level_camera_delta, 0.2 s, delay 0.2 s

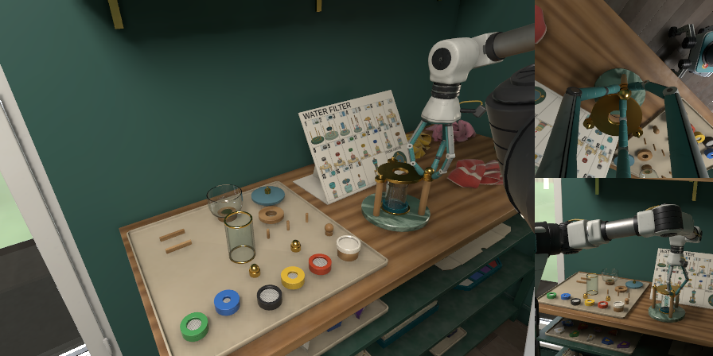R 406 423 781, 0 100 -1, -75 -1 -66, 20, tips 0 -15 198, 16 6 198, -16 7 199. Base. Camera 575, -3 47 88, 100 6 0

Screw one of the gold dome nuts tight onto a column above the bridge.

R500500500500510500485t500519493i468497488m526482488 B500500500
